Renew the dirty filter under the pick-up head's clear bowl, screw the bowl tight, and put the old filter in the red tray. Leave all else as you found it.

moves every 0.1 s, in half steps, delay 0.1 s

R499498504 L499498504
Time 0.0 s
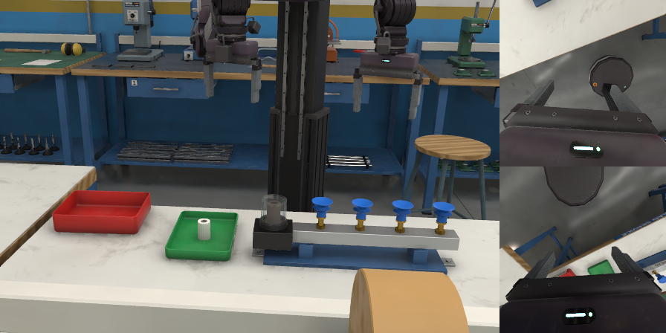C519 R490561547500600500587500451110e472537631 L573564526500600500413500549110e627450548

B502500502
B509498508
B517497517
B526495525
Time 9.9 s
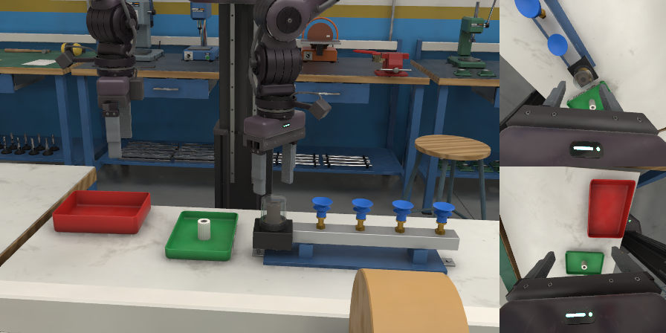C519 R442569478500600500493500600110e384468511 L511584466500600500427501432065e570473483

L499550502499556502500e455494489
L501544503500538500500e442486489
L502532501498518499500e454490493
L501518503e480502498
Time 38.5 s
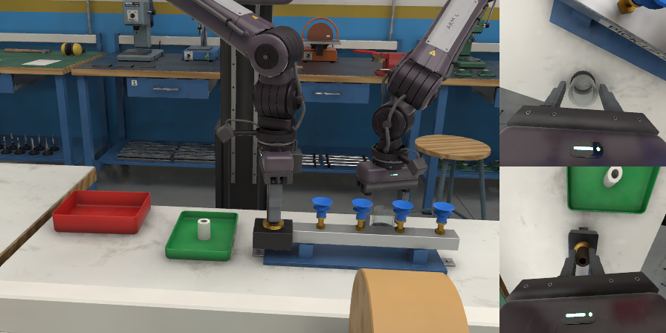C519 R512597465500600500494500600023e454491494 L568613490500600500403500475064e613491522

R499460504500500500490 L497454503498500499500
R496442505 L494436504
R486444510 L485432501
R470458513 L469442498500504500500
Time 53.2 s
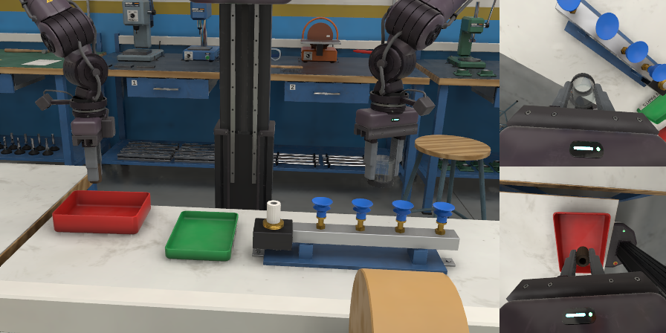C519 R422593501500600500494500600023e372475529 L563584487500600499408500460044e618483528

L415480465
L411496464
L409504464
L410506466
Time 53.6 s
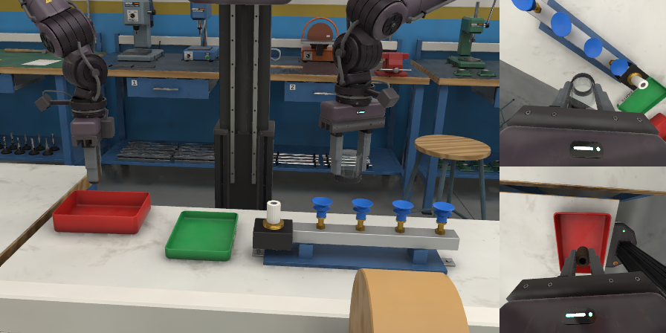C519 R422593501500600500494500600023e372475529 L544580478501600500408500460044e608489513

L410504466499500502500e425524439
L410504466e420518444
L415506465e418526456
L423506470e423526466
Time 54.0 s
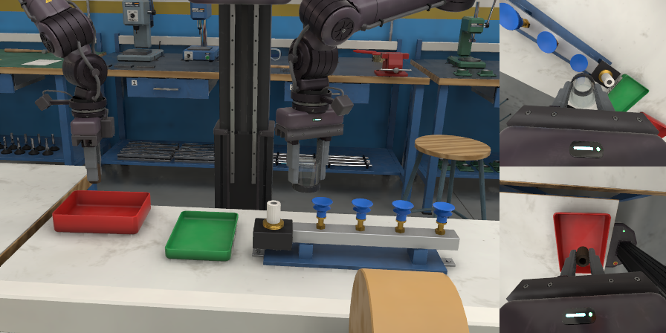C519 R422593501500600500494500600023e372475529 L524582470500600500408500460044e592495500

L440504478e439518475
L461500485
L481500494
hold
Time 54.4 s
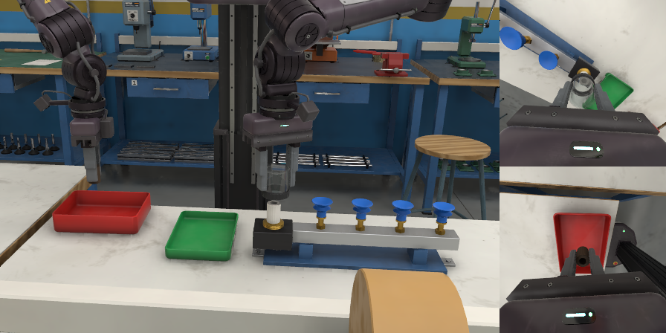C519 R422593501500600500494500600023e372475529 L512583465500600500408500460044e578499495

hold
hold
hold
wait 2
L504500501
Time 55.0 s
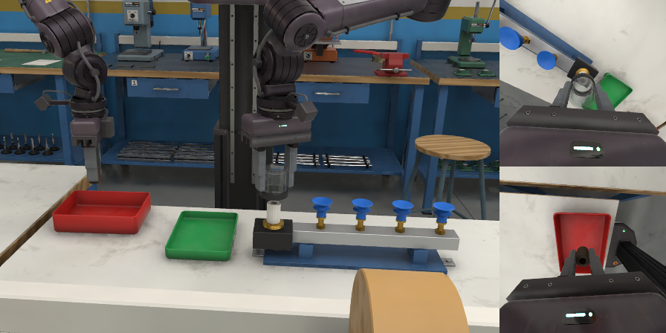C519 R422593501500600500494500600023e372475529 L512583465500600500408500460044e578499494

hold
hold
hold
L501508503
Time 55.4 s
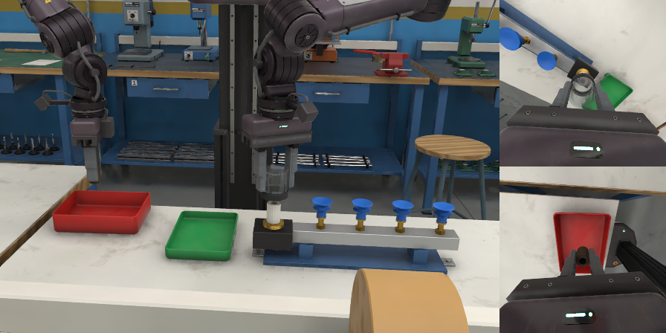C519 R422593501500600500494500600023e372475529 L512583465500600500408500460044e578499494

L501518503
L501530503
L501540503
L501542503
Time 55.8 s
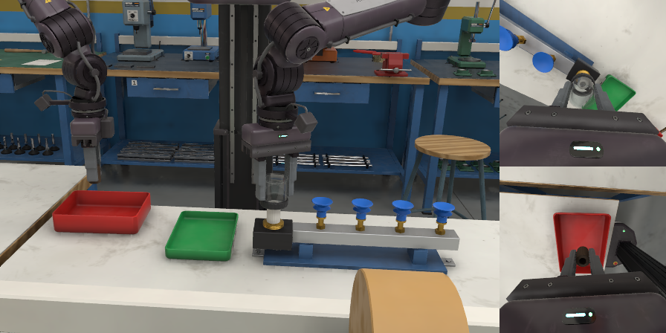C519 R422593501500600500494500600023e372475529 L512588465500600500408500460044e577501495

L501536503
L501526503
L503518503500504500500
L501508503500530500500
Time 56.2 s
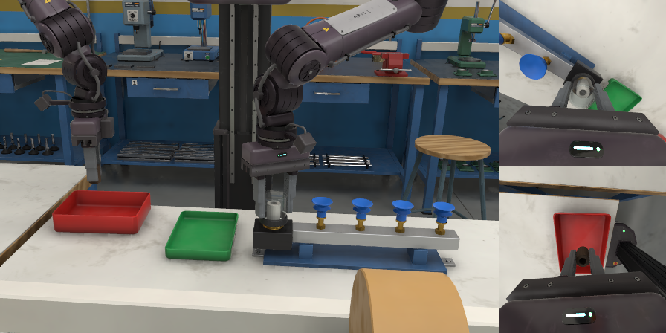C519 R422593501500600500494500600023e372475529 L512596465500600499408500461045e576504496

L503504503500558500500
L503504503500584500500e493478483
L503504503500602500500
L503504503500608500500
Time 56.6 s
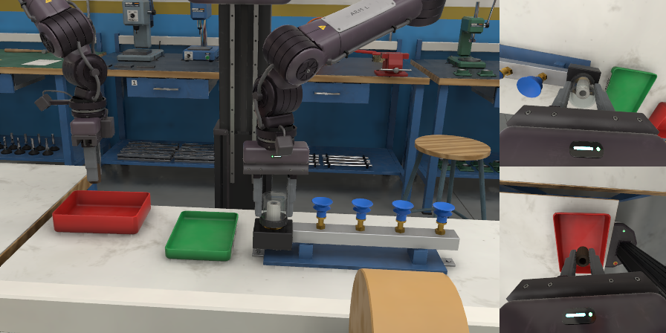C519 R422593501500600500494500600023e372475529 L512596465500600500400500509044e575501494

L503504503500608500500
L503504503500608500500
L503504503501608498500e487472481
L503504503501610498500
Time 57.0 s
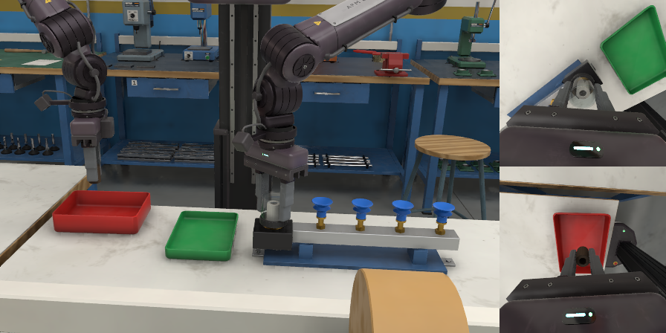C519 R422593501500600500494500600023e372475529 L512596465500600500439500579044e574496491

L503504503500610500500
L503504503498610499500e486472485
L503504503498610499500
L504504501498608499500
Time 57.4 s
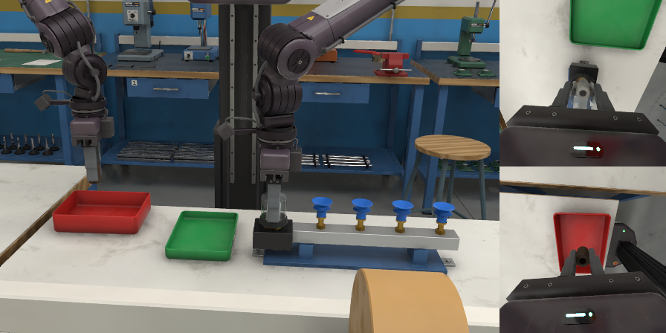C519 R422593501500600500494500600023e372475529 L512596465500600500517500599044e572490488

L504504501498608499500e478472484
L504504501498608499500
L504504501498608499500
L504504501498610499500
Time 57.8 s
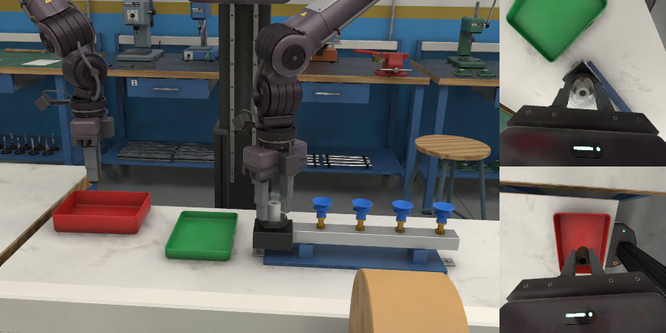C519 R422593501500600500494500600023e372475529 L512596465500600500584500555044e569483485

L504504501498610499500e482484492
L504504501498608499500e489496496
L504504501498608499500e494498498
L504504501498610499500e494498498
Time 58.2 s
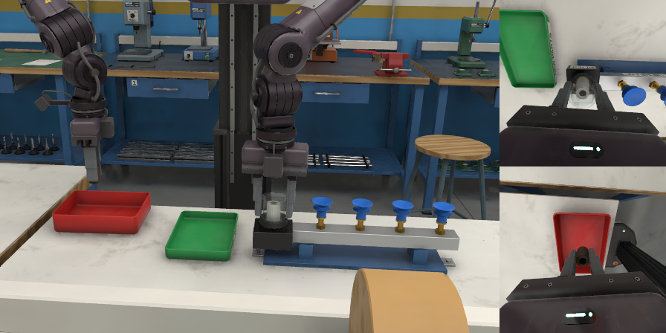C519 R422593501500600500493500600023e372475529 L512596465500600500597500476044e566479483

L502504501498610499500e497506501
Re499504502 L502504501500608500500e499508502
L502502501500608500500e494496498
L502502501497610501500e494498498
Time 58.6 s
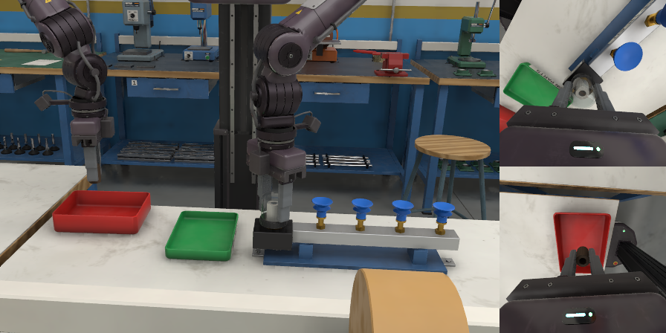C519 R422593501500600500494500600023e372475530 L512596465500600500548500413044e566479483

L502502501500610500500e497504501
L501502503500608500500e496504501
L501500503500608500500e496498499
L501500503500610500500
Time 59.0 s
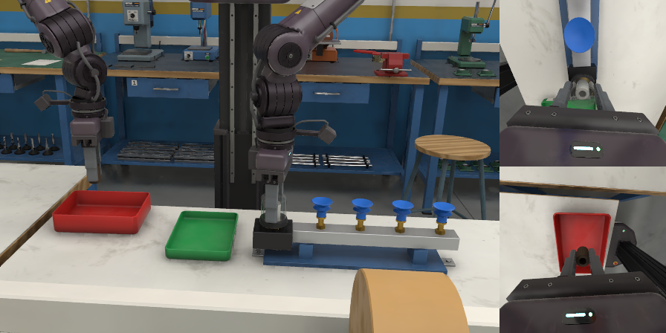C519 R422593501500600500494500600023e372475530 L512596465500600500469500405044e566478483

L501500503500608500500
L501500503500592500500
L501498503500572500500
L503498503500542500500
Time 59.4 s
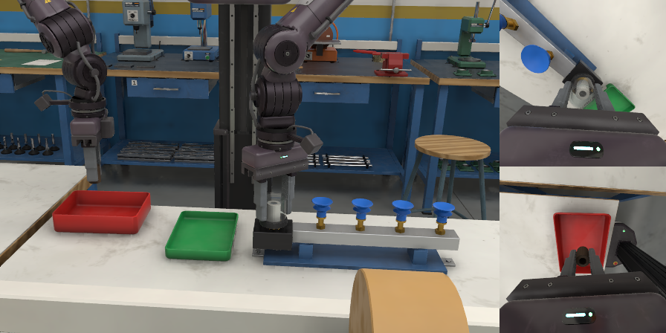C519 R422593501500600500494500600023e372475530 L512596465500600500413500451044e562474481

L503498503500514500500
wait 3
L503498503500500500511
hold
hold
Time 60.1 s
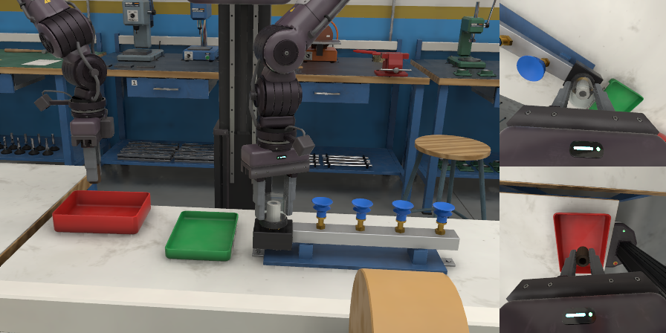C519 R422593501500600500494500600023e372475530 L512596465500600500407500462044e561472481

hold
hold
hold
L500500500500496500500
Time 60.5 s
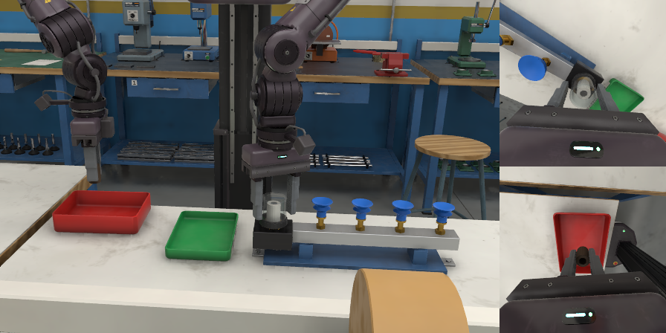C519 R422593501500600500494500600023e372475530 L512596465500600500408500462055e561472481

L499500502500470500500
L501500503500440500500
L504498501500416500500
L504498501500400500500
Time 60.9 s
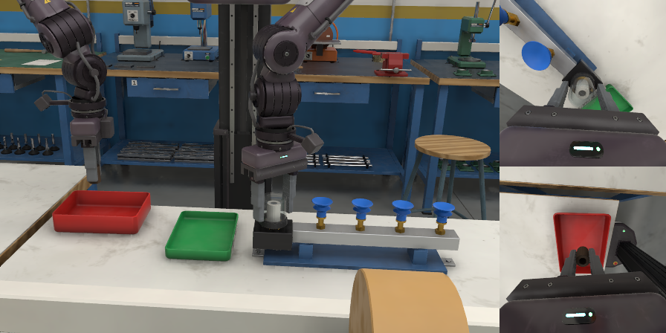C519 R422593501500600500494500600023e372475530 L512596465500600500424500435055e562474481

L503500503499394502500
L503500503497394501500
L502498501500394500500
L502498501500394500500
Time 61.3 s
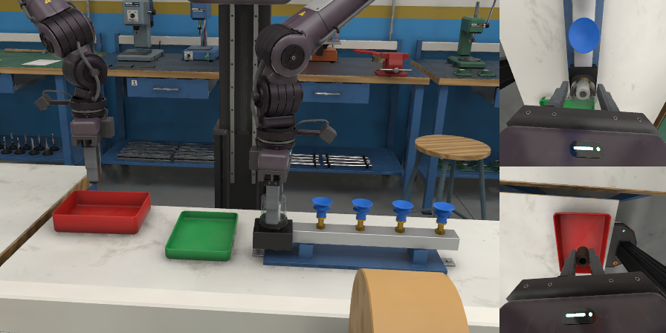C519 R422593501500600500493500600023e372475530 L512596465500600500494500400055e568481484

L501500503500392500500
L501500503500392500500
L502500501500392500500
L501498503498394499500
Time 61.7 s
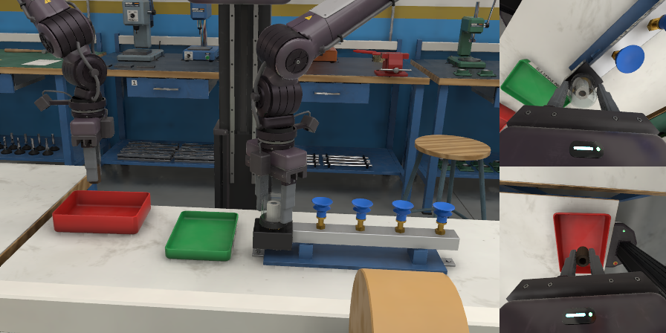C519 R422593501500600500494500600023e372475530 L512596465500600500569500428055e571488487

L503498503498394499500
L503500503499394502500
L502500501499394502500
L502498501500392500500e499522510
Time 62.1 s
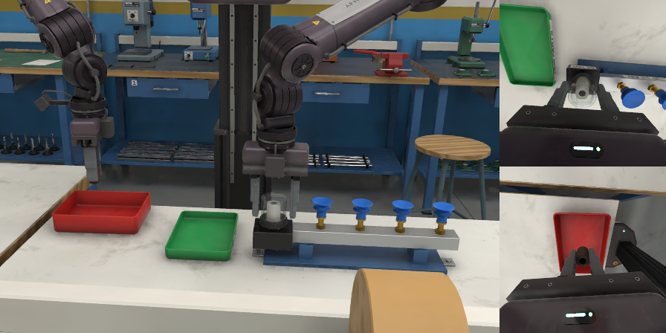C519 R422593501500600500494500600023e372475530 L512597465500600500600500501055e574495491

L501498503500392500500
L501500503500394500500
L501500503500394500500
L501498503500392500500
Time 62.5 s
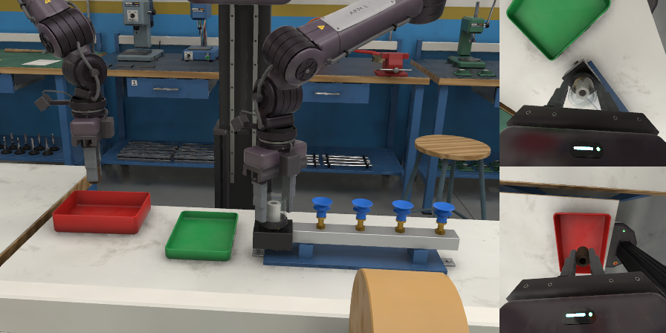C519 R422593501500600500494500600023e372475530 L512596465500600500567500574055e575500494

L503498503500392500500
L501500503500394500500
L502500501500394500500
L501500503500394500500
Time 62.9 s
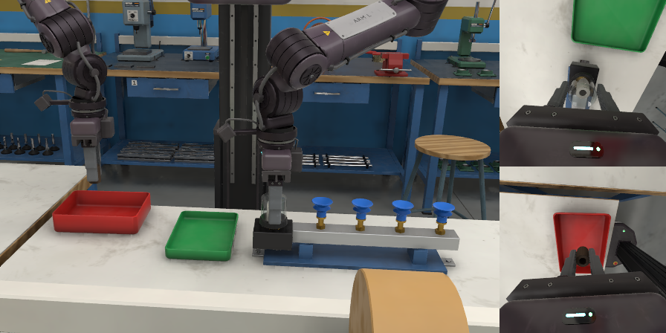C519 R422593501500600500494500600023e372475530 L512596465500600500492500600055e575506497

L501498503500392500500e496516511
L501498503500392500500
L501498503498394499500e497504503
L501500503498394499500e498500499
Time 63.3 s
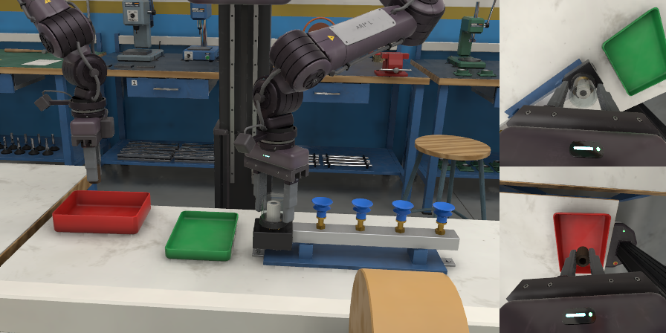C519 R422593501500600500494500600023e372475530 L512596465500600500421500562055e575510501

L502498501499392502500e497498497
L501500503499394502500
L502498501500408500500
L501500503500428500500
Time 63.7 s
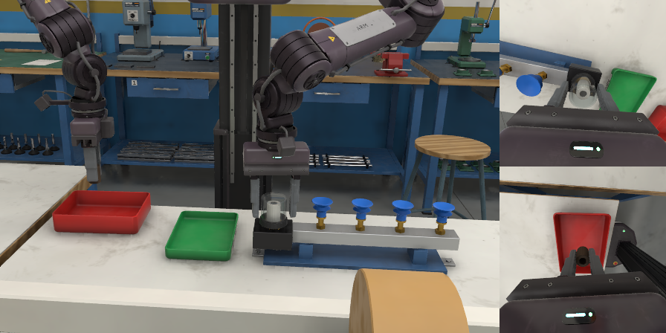C519 R422593501500600500494500600023e372475530 L512597465500600500401500487055e575511501

L501498503500460500500
L503498503500486500500
hold
hold
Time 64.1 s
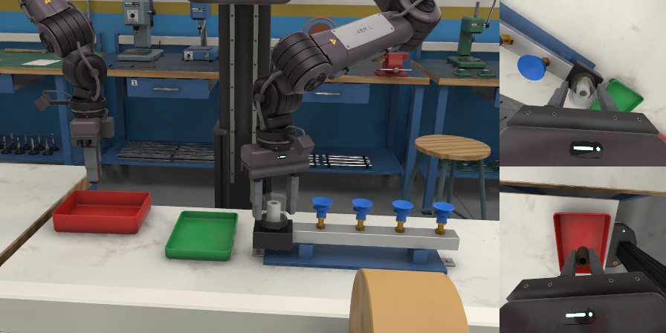C519 R422593501500600500494500600023e372475530 L512596465501600500408500461055e574513503

L502500501499502502483
hold
L501498503500500500500
hold
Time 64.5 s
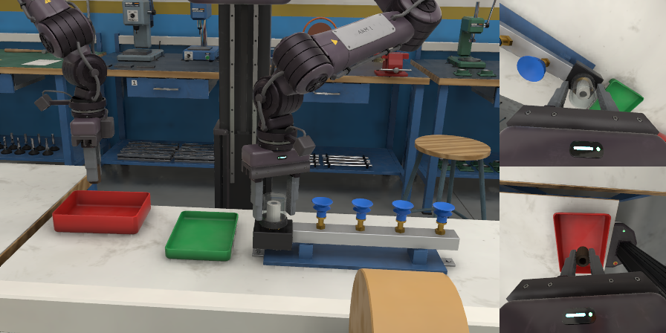C519 R422593501500600500494500600023e372475530 L512597465500600500408500462047e574513503

hold
hold
L503498503500504500500
L503498503500530500490
L503498503500560500500
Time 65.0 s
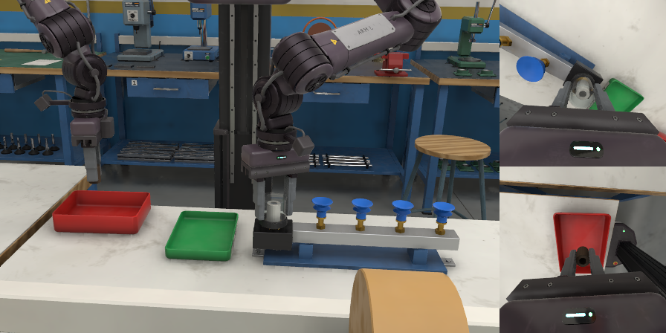C519 R422593501500600500494500600023e372475530 L512597465500600500407500463045e574513503

L503498503500584500500
L503498503500600500500e499474477
L503498503500606500500
L503498503500608500500
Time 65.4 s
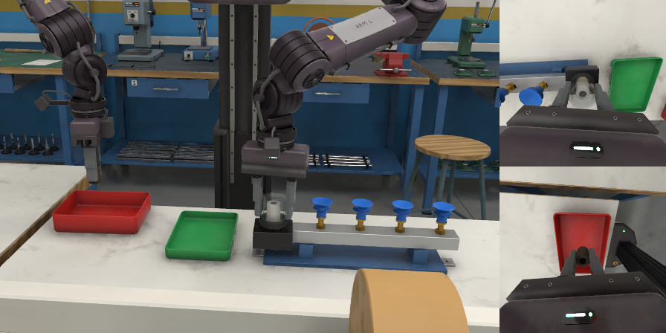C519 R422593501500600500494500600023e372475530 L512597465500600500405500531044e575509500

L503498503500608500500
L503498503500608500500
L503498503500608500500
L503498503498608499500e494472479
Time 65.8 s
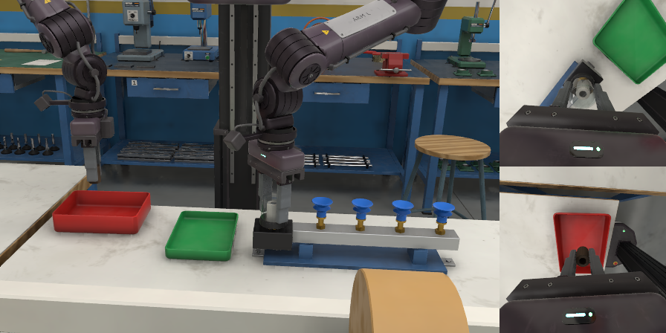C519 R422593501500600500494500600023e372475530 L512597465500600500459500591044e575505497

L503498503498608499500
L504498501500608500500
L504498501498608499500
L504498501498608499500
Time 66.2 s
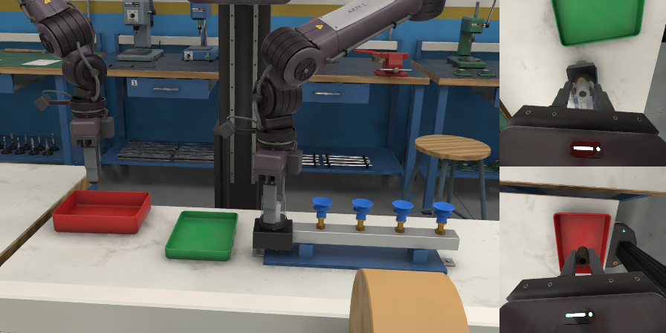C519 R422593501500600500494500600023e372475530 L512597465500600500539500592044e575499493

L504498501498608499500
L504498501498608499500e487468481
L504498501498608499500
L504498501500608500500
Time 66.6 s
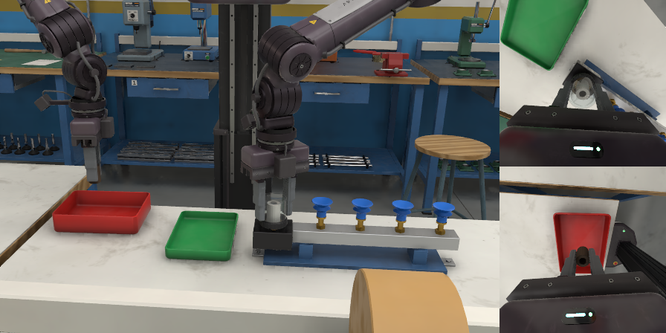C519 R422593501500600500494500600023e372475530 L512597465500600500594500534044e573493489

L504498501500606500500
L502498501498606499500
L502498501500608500500
L502498501500608500500
